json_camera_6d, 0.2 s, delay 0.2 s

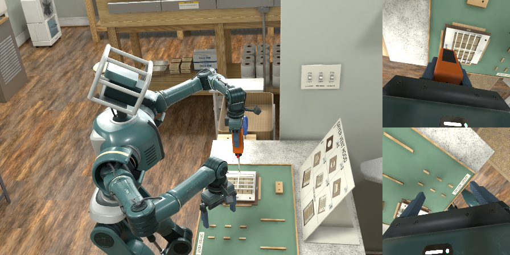R 98 305 1608, 9 85 52, -80 37 -48, 110. L 188 54 1902, 9 84 53, -19 54 -82, 42. Base. Camera 1267, -9 -84 -53
{"right": {"position": [0.098, 0.305, 1.608], "rotation": [0.600, 0.375, -0.707, -0.795, 0.375, -0.477], "gripper": 0.110}, "left": {"position": [0.188, 0.054, 1.902], "rotation": [0.977, 0.030, -0.212, -0.195, 0.536, -0.821], "gripper": 0.042}, "base": [0.000, 0.000, 0.000]}

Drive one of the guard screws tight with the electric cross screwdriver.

{"right": {"position": [0.099, 0.305, 1.608], "rotation": [0.600, 0.376, -0.706, -0.795, 0.374, -0.477], "gripper": 0.110}, "left": {"position": [0.189, 0.053, 1.902], "rotation": [0.978, 0.028, -0.209, -0.191, 0.536, -0.822], "gripper": 0.032}, "base": [0.000, 0.000, 0.000]}
